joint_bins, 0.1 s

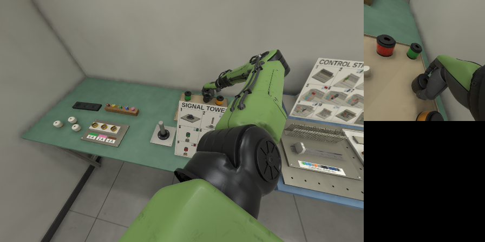R joints -54 93 61 24 101, 351 -676 50, 0 0 -100, 99 -17 0, 28, tips 15 17 124, 16 76 126, 6 43 66, -10 41 58. Torso joints 659. Base. Head -52 54. Camera 95 -58 644, 36 -46 -81, -79 -61 0

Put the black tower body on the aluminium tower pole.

128 128 128 127 128 35 128 128 128 128 128 128 128 128 128 128 129 127 136 128 128 128 128 128
